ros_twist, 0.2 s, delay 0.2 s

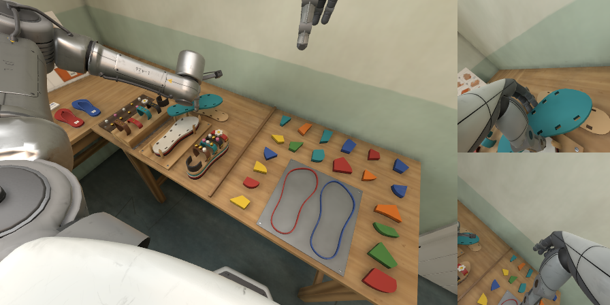R 546 69 437, 0 0 -100, 100 0 0, 104, tips 9 -10 133, 25 112 135, 7 113 135, -11 113 131. L 654 422 89, 3 2 -100, -67 -74 -4, 57, tips 12 -9 133, 25 -83 135, 7 -80 135, -11 -47 60. Base. Head 24 52. Camera 125 33 577, 56 25 -79, 41 -91 0

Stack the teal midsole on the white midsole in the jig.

right_twist: {linear: {x: 0.000, y: 0.000, z: 0.000}, angular: {x: 0.00, y: 0.00, z: 0.00}}
right_gripper: {position: 0.104}
right_thumb: {thumb_x: 0.000, thumb_y: 0.000, thumb_z: 0.000}
right_index: {index_x: 0.000, index_y: 0.000, index_z: 0.000}
right_middle: {middle_x: 0.000, middle_y: 0.000, middle_z: 0.000}
right_ring: {ring_x: 0.000, ring_y: 0.000, ring_z: 0.000}
left_twist: {linear: {x: -0.154, y: 0.018, z: -0.011}, angular: {x: 0.02, y: -0.01, z: 0.72}}
left_gripper: {position: 0.043}
left_thumb: {thumb_x: 0.000, thumb_y: 0.000, thumb_z: 0.000}
left_index: {index_x: 0.000, index_y: 0.000, index_z: 0.000}
left_middle: {middle_x: 0.000, middle_y: 0.000, middle_z: 0.000}
left_ring: {ring_x: 0.000, ring_y: 0.000, ring_z: 0.000}
cmd_vel: {linear: {x: 0.000, y: 0.000}, angular: {z: 0.00}}
head: {pan: 0.00, tilt: 0.00}
